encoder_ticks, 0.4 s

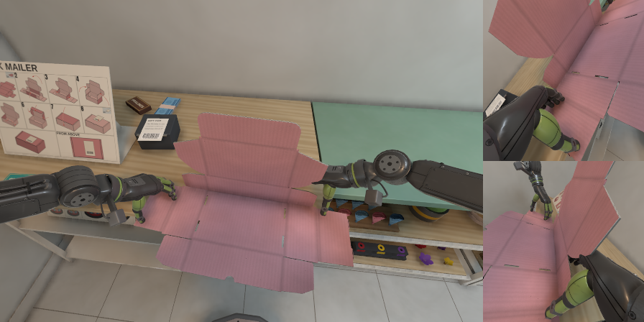R joints 75 53 -99 98 123 -34 -43, 447 -120 47, -13 28 -95, 44 88 20, 96, tips 15 -12 123, 22 109 123, 4 106 125, -13 106 121, -28 104 102. L joints 67 80 -97 119 63 -29 13, 393 280 17, 1 -2 -100, -81 59 -2, 85, tips 16 3 124, 21 -96 125, 4 -97 125, -12 -96 122, -27 -96 107. Torso joints 423. Base. Head 7 48. Camera 97 9 571, 66 8 -74, 12 -99 0
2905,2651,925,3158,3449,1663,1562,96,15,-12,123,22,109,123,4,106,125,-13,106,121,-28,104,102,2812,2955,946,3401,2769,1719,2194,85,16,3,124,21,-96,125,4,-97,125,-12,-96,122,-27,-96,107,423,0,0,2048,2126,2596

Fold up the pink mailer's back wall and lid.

2836,2625,973,3108,3478,1674,1500,96,15,-12,123,21,106,124,4,106,125,-13,107,121,-28,105,102,2796,2948,937,3387,2748,1740,2214,70,23,-13,125,21,-96,125,3,-95,125,-12,-96,122,-28,-96,106,423,0,0,2048,2126,2596
